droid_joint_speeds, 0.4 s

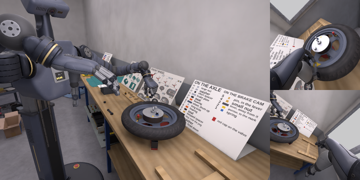R joints 85 79 -60 126 91 -60 15, 469 -241 367, 21 14 -97, 79 55 26, 96, tips 15 -11 124, 21 103 125, 4 105 126, -13 105 122, -28 103 103. L joints 22 58 -15 108 76 -72 -19, 503 313 151, 1 -2 -100, -74 68 -2, 7, tips 17 -30 107, 18 -61 108, 6 -44 65, -10 -43 57, -22 -41 52. Torso joints 715. Base. Camera 694 -568 523, -29 89 -34, 95 32 2

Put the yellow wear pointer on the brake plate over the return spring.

[0.00, 0.00, 0.00, 0.01, 0.00, 0.00, 0.01, 0.00, 0.000, 0.000, 0.000, 0.000, 0.000, 0.000, 0.000, 0.000, 0.000, 0.000, 0.000, 0.000, 0.000, 0.000, 0.000, 0.63, -0.71, -0.58, -0.12, -1.02, -0.26, 1.05, 1.00, 0.000, 0.000, 0.000, 0.000, 0.000, 0.000, 0.000, 0.000, 0.000, 0.000, 0.000, 0.000, 0.000, 0.000, 0.000, 0.000, 0.000, 0.000, 0.000]
